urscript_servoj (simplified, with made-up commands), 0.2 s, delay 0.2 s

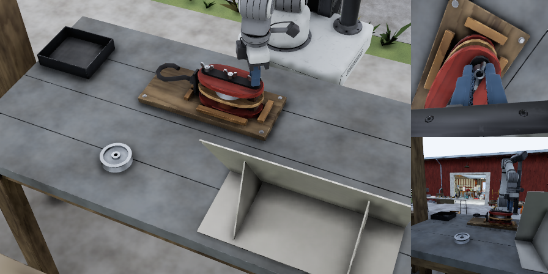R joints -15 4 121 0 56 -115, 435 98 950, -1 0 -100, 77 63 0, 14. Torso joints 387. Base. Camera 1413 615 1932, -56 -39 -73, -53 84 -4
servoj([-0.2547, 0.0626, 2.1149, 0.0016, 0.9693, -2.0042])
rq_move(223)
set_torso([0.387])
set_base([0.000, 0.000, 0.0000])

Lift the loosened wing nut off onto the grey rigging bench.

servoj([-0.2590, 0.0565, 2.1130, -0.0056, 0.9716, -2.3779])
rq_move(239)
set_base([0.000, 0.000, -0.0001])
